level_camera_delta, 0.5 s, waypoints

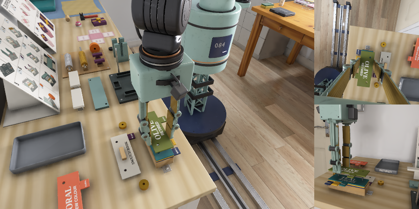R 9 450 372, -1 100 -1, -93 -1 -36, 55. Camera 552, 1 68 74, 100 -1 0

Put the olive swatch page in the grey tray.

R360496504501565500489
